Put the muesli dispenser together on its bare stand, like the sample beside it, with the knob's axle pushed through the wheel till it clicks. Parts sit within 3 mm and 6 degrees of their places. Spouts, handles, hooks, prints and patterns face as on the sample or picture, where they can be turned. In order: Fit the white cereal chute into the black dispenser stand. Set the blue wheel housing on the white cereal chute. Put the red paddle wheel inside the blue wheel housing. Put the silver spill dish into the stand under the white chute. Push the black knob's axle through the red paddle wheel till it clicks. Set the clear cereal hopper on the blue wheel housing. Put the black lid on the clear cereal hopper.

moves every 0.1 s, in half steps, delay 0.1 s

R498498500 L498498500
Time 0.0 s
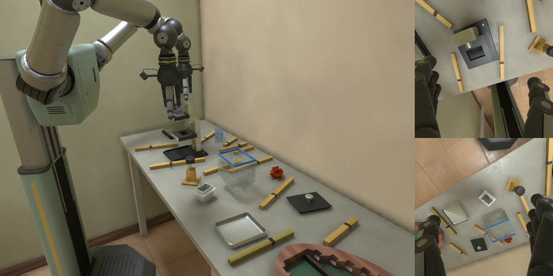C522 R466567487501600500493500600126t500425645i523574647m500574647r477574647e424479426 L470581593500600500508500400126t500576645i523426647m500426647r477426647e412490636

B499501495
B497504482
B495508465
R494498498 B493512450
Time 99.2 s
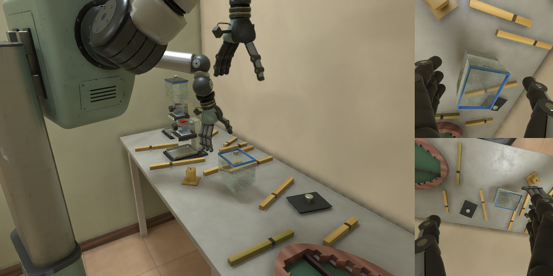C522 R522534461500600501431500572126t500425645i523574647m500574647r477574647e528446387 L508612518521597510574477563118t500568645i523433647m500432647r477433647e428525539

L561500457492526524500e602466410
L551504459492522522500e594474402
L541500467494518516500e578480407
L524498480496512510500e547490431
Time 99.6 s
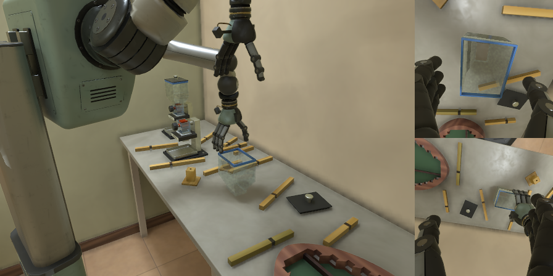C522 R523534460500600501431500572126t500425645i523574647m500574647r477574647e528446387 L521613508504600502587496549118t500568645i523433647m500432647r477433647e450517521

L508498492
hold
hold
hold
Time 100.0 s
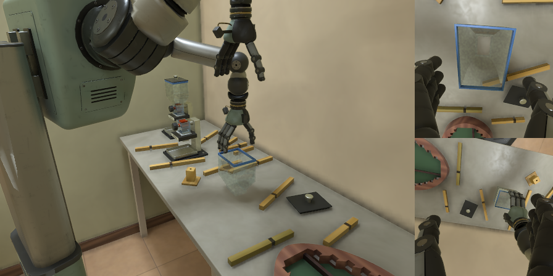C522 R523534460500600501431499572126t500425645i523574647m500574647r477574647e528446387 L524613506499600500590501544118t500568645i523433647m500432647r477433647e456515513

hold
L496498498
L492500498
hold
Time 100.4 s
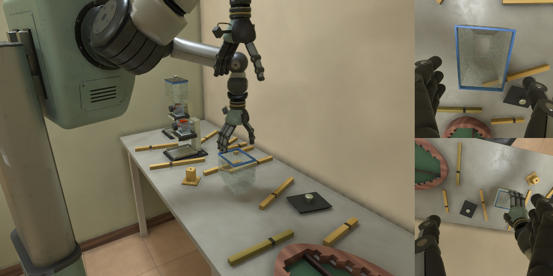C522 R523534460500600501431499572126t500425645i523574647m500574647r477574647e528446387 L524613506499600500590501544118t500568645i523433647m500432647r477433647e456515513

hold
hold
hold
L494516502e504504492
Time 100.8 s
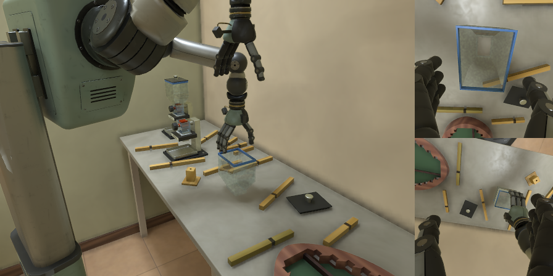C522 R522534460500600501431500572126t500425645i523574647m500574647r477574647e528446387 L524613506499600500590501544118t500568645i523433647m500432647r477433647e455516514

L492536504502500498500e500510494
L492552504e502524488
L494556504500498498500
L494550502
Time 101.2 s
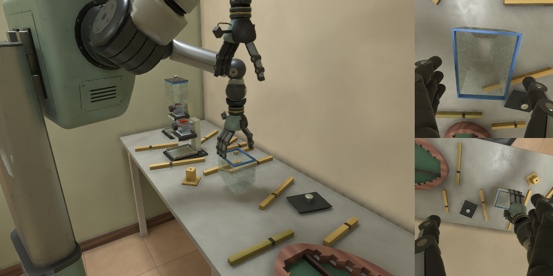C522 R523534460500600501431499572126t500425645i523574647m500574647r477574647e528446387 L523620506500600500590500544118t500568645i523433647m500432647r477433647e456518513

L496536502
L496518500
hold
L496498500
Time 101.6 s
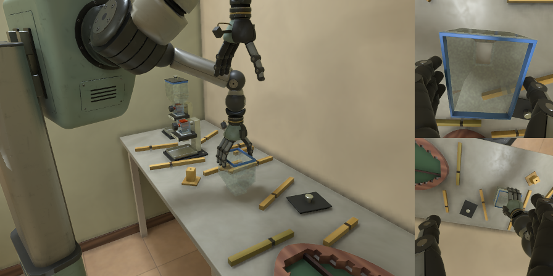C522 R523534460500600501431500572126t500425645i523574647m500574647r477574647e528446387 L523629507500600500589500545118t500568645i523433647m500432647r477433647e456523510

hold
Lt500499500i500501500r500501500
Lt500496500i500504500m500504500r500505500
Lt500492500i500508500m500507500r500508500
Lt500490499i500510499m500510499r500510499
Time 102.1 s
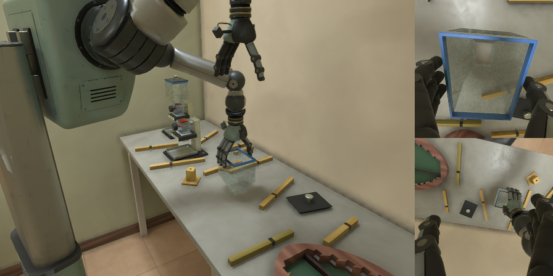C522 R523534460500600501431499572126t500425645i523574647m500574647r477574647e528446387 L523629507500600500589500545114t500566646i523436647m500435647r477436647e456523510

Lt500491499i500510499m500510499r500510499
Lt500494500i500503500m500509500r500504500
Lt500503500m500503500
Lt500502501i500502501m500500501r500503501
Lt500497501i500505500m500502500r500506500
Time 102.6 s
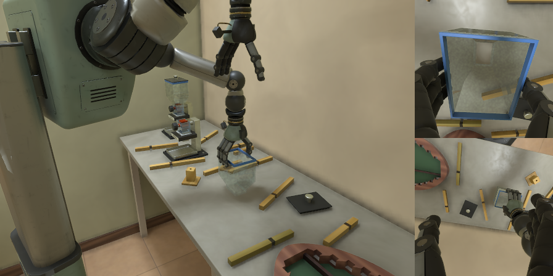C522 R523534460500600501431499572126t500425645i523574647m500574647r477574647e528446387 L523629507500600500589500545098t500560645i523444647m500445647r477444646e456523510

Lt500491501i500507500m500506500r500507500
L496494500t500490501m500506500
L496478500t500487501i500508500m500507500r500509500
L494458502m500507500
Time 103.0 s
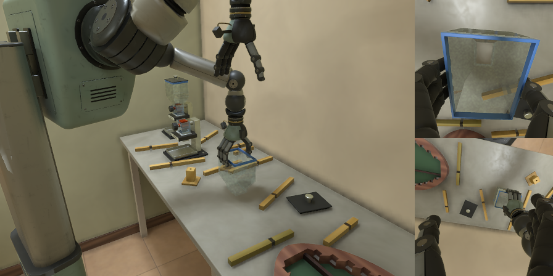C522 R523534460500600501431499572126t500425645i523574647m500574647r477574647e528446387 L523628507500600500589500545096t500560645i523446647m500446647r477447646e456523510

L486436510i500508500
L480418520502500500500
L469410533502500498500e475436554
L461414545502498498500e465426555
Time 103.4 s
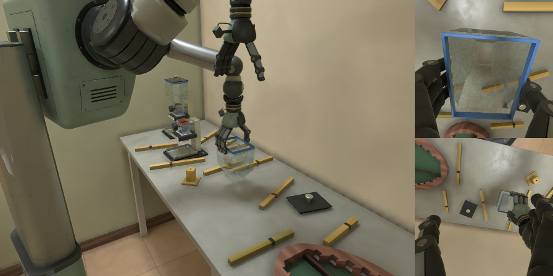C522 R523534460500600501431499572126t500425645i523574647m500574647r477574647e528446387 L521614510501600501589499545096t500560645i523447647m500447647r477447646e453515517

L453420557502498500500e461420551
L449430561502500500500e455436547
L447434567502500500500e447450549
L445442569502498500500e447462543
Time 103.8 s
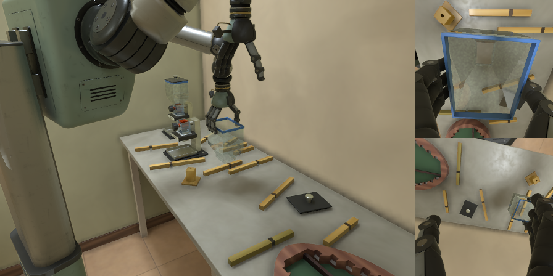C522 R523534460500600501431499572126t500425645i523574647m500574647r477574647e529445387 L511598522502600503589496546096t500560645i523447646m500447647r477447646e443499530

L443444573502498500500e443454539
L443448575502500498500e443450533
L443452575502500498500e443456529
L441456575504498500500
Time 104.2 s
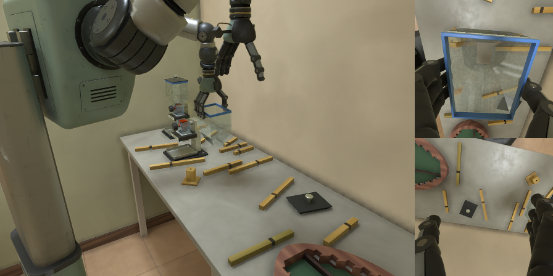C522 R522534461500600501431499572126t500425645i523574647m500574647r477574647e528446387 L500586539503600505589495546096t500560645i523447646m500447647r477447646e430489539

L441460577
L440464579502500498500
L438468581502500498500
L438472579504498498500
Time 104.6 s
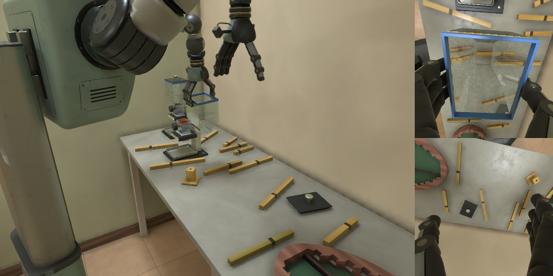C522 R522534460500600501431499572126t500425645i523574647m500574647r477574647e528446387 L487578556504600507588493547096t500560645i523447646m500447647r477447646e416483545

L438476581
L438480583504498498500
L440488581e458494509
L438492583504500498500e462500509
